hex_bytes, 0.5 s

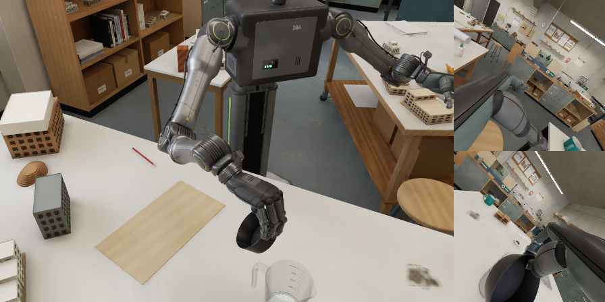R 128 692 587, 27 87 -41, 78 -44 -44, 0, tips 18 48 147, 26 64 149, 5 62 149, -14 56 143, -33 61 130. L 859 615 1109, 22 35 -91, -97 3 -22, 114, tips 18 13 147, 25 -124 148, 5 -124 149, -15 -125 145, -33 -123 122. Camera 941, 1 61 79, 100 -2 0

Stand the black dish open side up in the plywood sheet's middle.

8B52BC71AB375E862DFFF8008008008008008008008008008008008008008008008028047FD800800800000800800800800800800800800800800800800800800800
